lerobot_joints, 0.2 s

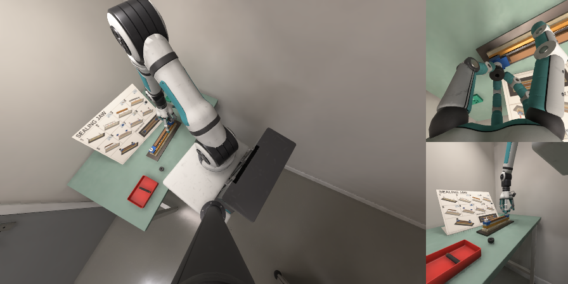R joints 11 41 118 0 21 -31, 496 -83 100, 0 0 -100, 94 34 0, 24, tips 0 -19 146, 89 -29 145, 12 16 147, -12 16 146, -92 -30 144. Torso joints 857. Base. Camera -24 141 927, 21 -29 -93, -81 -59 0
{"j1.pos": 10.8, "j2.pos": 40.9, "j3.pos": 118.0, "j4.pos": -0.3, "j5.pos": 21.2, "j6.pos": -30.6, "grip.pos": 15, "thumb_x.pos": 0.0, "thumb_y.pos": -19.2, "thumb_z.pos": 145.6, "index_x.pos": 88.6, "index_y.pos": -28.7, "index_z.pos": 145.0, "middle_x.pos": 11.9, "middle_y.pos": 16.0, "middle_z.pos": 146.7, "ring_x.pos": -11.6, "ring_y.pos": 16.5, "ring_z.pos": 146.4, "little_x.pos": -91.7, "little_y.pos": -30.1, "little_z.pos": 144.4, "t1.pos": 857.1, "forward.pos": 0.0, "left.pos": 0.0, "turn_left.pos": 0.0}

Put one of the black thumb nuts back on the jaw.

{"j1.pos": 10.8, "j2.pos": 40.9, "j3.pos": 117.9, "j4.pos": -0.2, "j5.pos": 21.4, "j6.pos": -4.2, "grip.pos": 5, "thumb_x.pos": 0.0, "thumb_y.pos": -10.5, "thumb_z.pos": 141.1, "index_x.pos": 88.7, "index_y.pos": -28.6, "index_z.pos": 145.0, "middle_x.pos": 6.1, "middle_y.pos": 10.7, "middle_z.pos": 143.4, "ring_x.pos": -6.1, "ring_y.pos": 9.1, "ring_z.pos": 141.7, "little_x.pos": -91.6, "little_y.pos": -30.1, "little_z.pos": 144.4, "t1.pos": 857.2, "forward.pos": -0.1, "left.pos": 0.0, "turn_left.pos": 0.0}
